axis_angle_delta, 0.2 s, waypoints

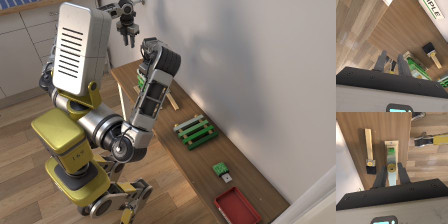R 421 44 164, 0 0 -100, -100 9 0, 30. L 526 317 201, 0 0 -100, 20 -98 0, 30. Base. Camera -201 -595 973, 50 43 -76, 67 -74 2

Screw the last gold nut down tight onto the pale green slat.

right position: 0.0 -0.1 0.0; rotation: 0.00 0.00 1.00 29.0
left position: 0.0 0.0 0.0
base: 0.0 0.0 0.0
